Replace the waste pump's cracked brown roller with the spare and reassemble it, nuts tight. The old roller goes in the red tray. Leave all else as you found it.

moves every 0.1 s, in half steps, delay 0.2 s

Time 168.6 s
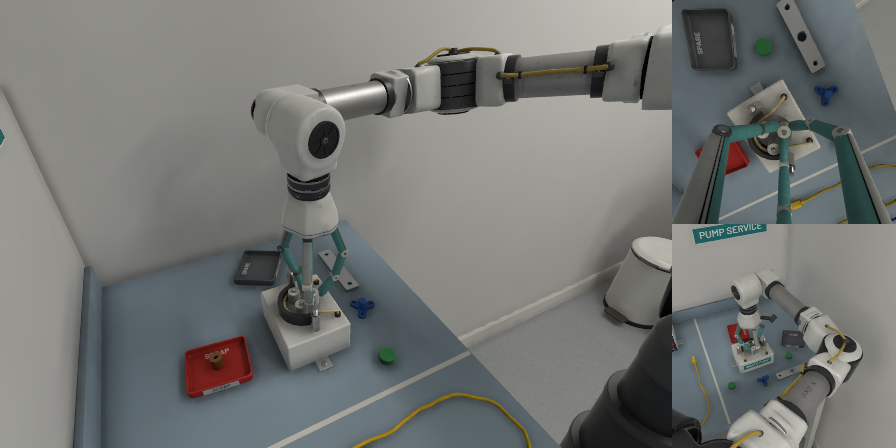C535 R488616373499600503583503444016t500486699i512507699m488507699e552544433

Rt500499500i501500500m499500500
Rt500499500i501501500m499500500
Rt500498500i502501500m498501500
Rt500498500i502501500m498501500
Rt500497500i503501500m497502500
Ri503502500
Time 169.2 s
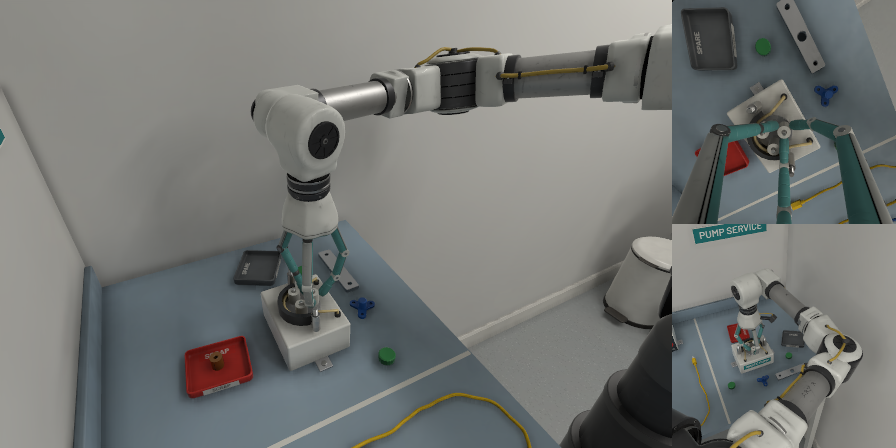C535 R488616373499600503583503444020t500484699i514508699m486508699e552544433

R503494496t500498500m498501500
R502480498500498502500t500498501
R502462498500496500500
R506448501500484500500
R514444502500470498500
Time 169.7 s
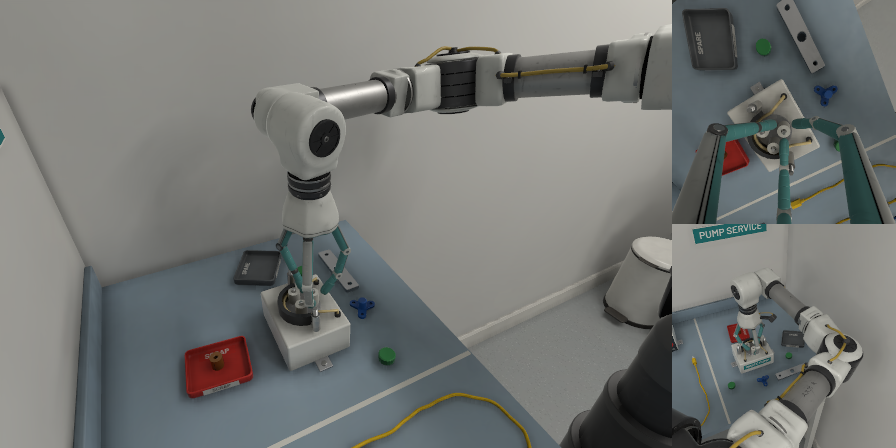C535 R488615373499600503583503445027t500480699i518510699m483510699e552544433

R527454510500458498500
R540468518500452498500
R549484523500452498500
R551494526498452498500
R553504524498452498500
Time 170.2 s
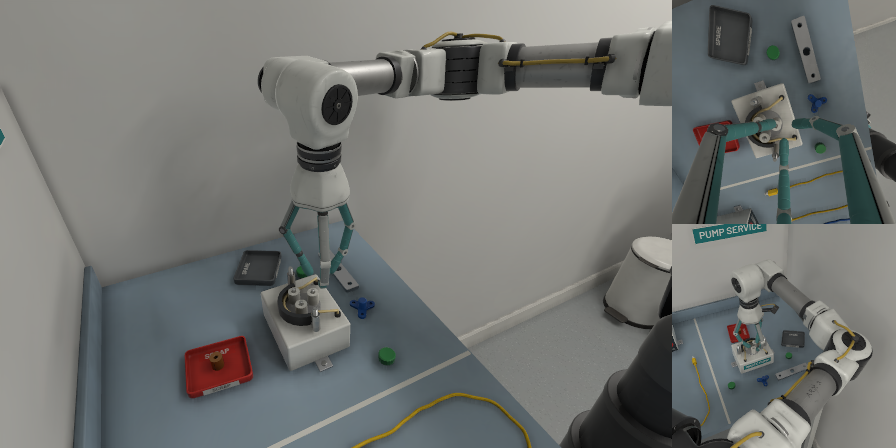C535 R493606375499600503594502467028t500479700i518510699m483510699e554539437

R551512524498450498500
R549518521500450498500
R547524521500450498500
R542532518500450498500
R536540515498452498500
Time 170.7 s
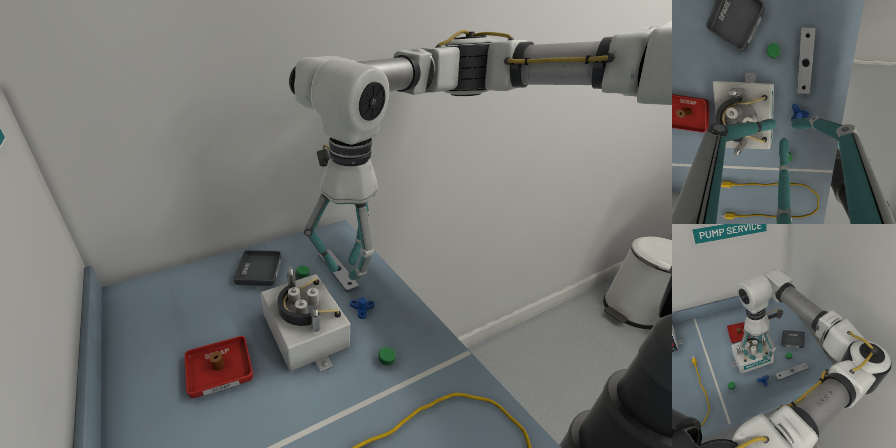C535 R503608381499600501600501502028t500479700i518510699m483510699e561539446

R527548512498452498500
R519554509498454500500
R512554504500462500500
R508548501500476500500
R504532499500488500500
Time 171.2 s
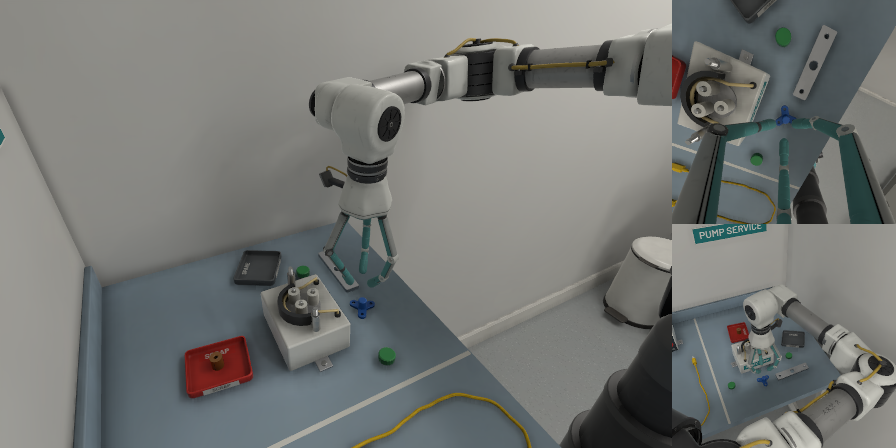C535 R510617384500600500593500537028t500479700i518510699m483510699e567543451

hold
hold
hold
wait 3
R501510496
R501524496
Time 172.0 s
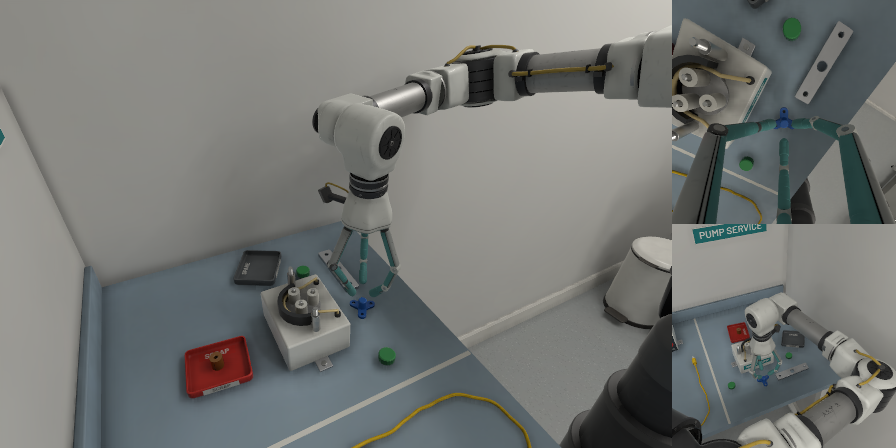C535 R510623384500600500590500544028t500479700i518510699m483510699e569546451

R501536496
R500538498
R502534498
R502526498
R502516498
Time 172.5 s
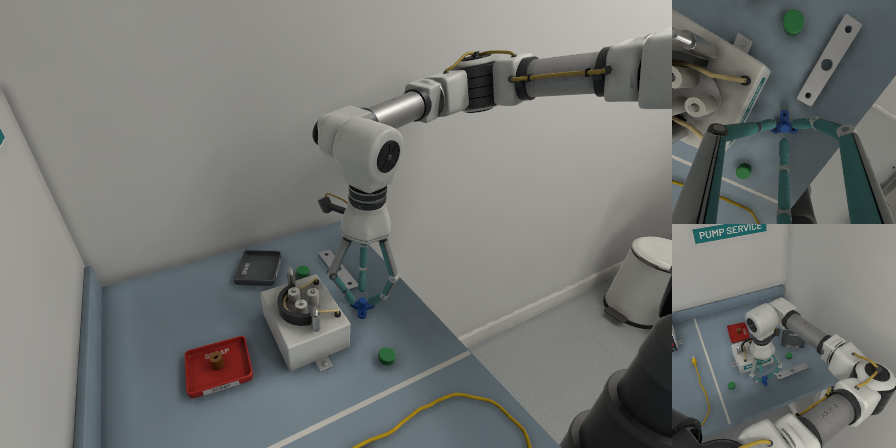C535 R510629384500600500590500544028t500479700i518510699m483510699e569548450

hold
R501500496
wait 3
Rt500503500i498499500m502499500
Rt500509500i493496500m507496500
Rt500502500i498499500m502499500
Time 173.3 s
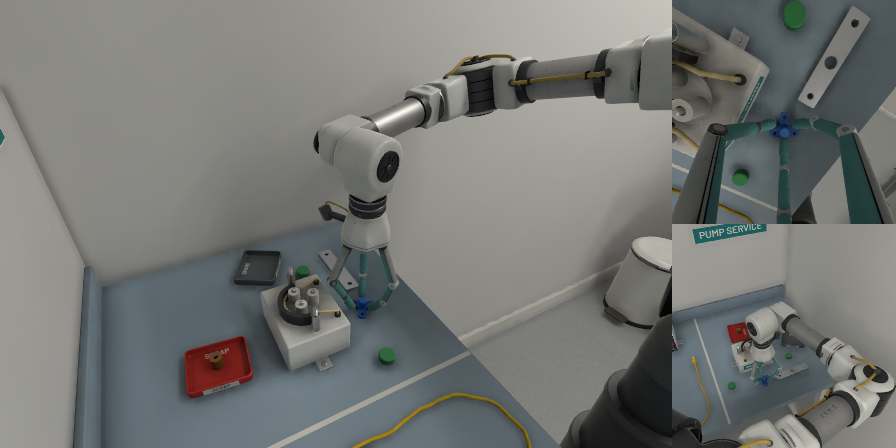C535 R510632384500600500590500544028t500480700i518510699m483510699e569550450

Rt500506498i492496498m507496498
Rt500504500i497499500m503498500
Ri497498500
Rt500500499m501499500
Rt500503498i493495497m507496497
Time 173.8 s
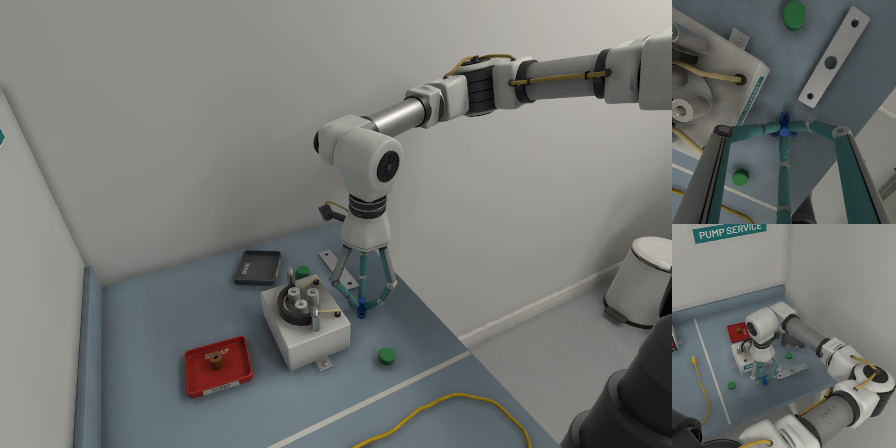C535 R510632384500600500590500544014t500487700i512507699m489507699e569550450

Rt500506497i491494496m510494496
Rm508496497
R500494498t500508498i491495497m509495497
R502482498
R500462498t500507498
